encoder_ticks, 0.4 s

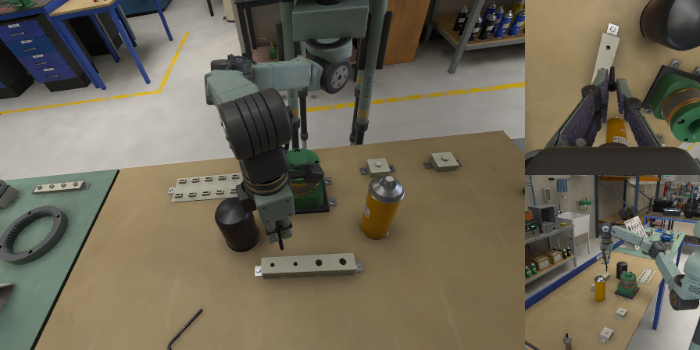R joints 43 110 -77 70 -74 109 -86, 798 -48 162, 0 0 -100, -88 -48 0, 10. Torso joints 555. Base. Camera 1030 45 600, -61 -26 -75, -22 96 -15
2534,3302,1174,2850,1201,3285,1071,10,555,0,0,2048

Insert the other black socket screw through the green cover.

2560,3314,1251,2951,1239,3328,848,0,555,0,0,2048
